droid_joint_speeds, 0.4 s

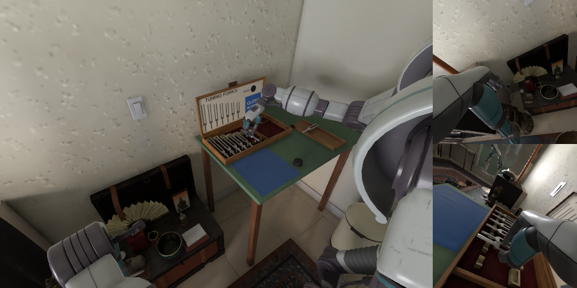R joints 45 40 -21 81 87 -77 -65, 695 -312 58, 1 16 -99, 29 94 16, 6, tips 22 40 152, 24 76 154, 9 55 79. L joints 8 48 21 114 50 -74 5, 562 543 161, 0 0 -100, -100 0 0, 119, tips 21 13 152, 30 -130 154, 6 -130 154. Torso joints 510. Base. Camera 146 517 748, 56 -56 -61, -73 -68 -5

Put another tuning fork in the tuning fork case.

[-0.02, -0.03, 0.00, -0.04, -0.03, 0.06, -0.02, 1.00, 0.000, 0.000, 0.000, 0.000, 0.000, 0.000, 0.000, 0.000, 0.000, 0.00, 0.00, 0.00, 0.00, 0.00, 0.00, 0.00, 0.00, 0.000, 0.000, 0.000, 0.000, 0.000, 0.000, 0.000, 0.000, 0.000, 0.000, 0.000, 0.000, 0.000]
